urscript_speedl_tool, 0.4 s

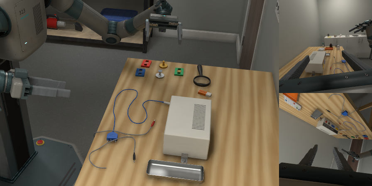R -232 701 1037, 90 33 30, -37 17 91, 62. L 115 749 1498, -3 13 -99, -100 -8 2, 128. Camera 1824, 1 57 82, 100 -2 0

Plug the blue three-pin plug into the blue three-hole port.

speedl(in_tool([0.024, 0.089, 0.149, -0.38, 0.47, -0.36]), a=5) # right
rq_move(132) # right
speedl(in_tool([0.000, 0.000, 0.000, 0.00, 0.00, 0.00]), a=5) # left
rq_move(0) # left
